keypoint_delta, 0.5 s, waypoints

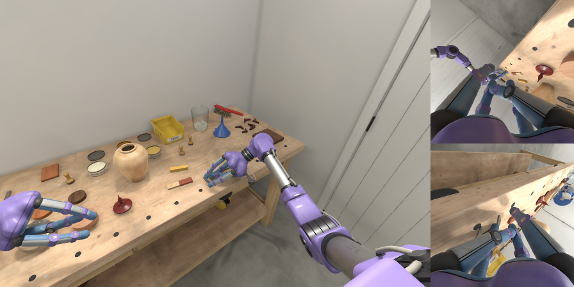R -4 639 617, -75 64 -15, -66 -72 22, 0, tips 0 28 160, 32 5 190, -1 36 190, -31 5 190. L -381 491 303, 74 62 26, -58 78 -22, 0, tips 0 -28 160, 32 -5 189, -1 -36 190, -32 -4 190. Camera 667, 0 58 82, 100 0 0

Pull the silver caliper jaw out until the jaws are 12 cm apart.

R459503463501501501501501501t500500500i500500500m500498499r498498500 L524523556521476498512475509t500499499i500500500m500502499r500500500
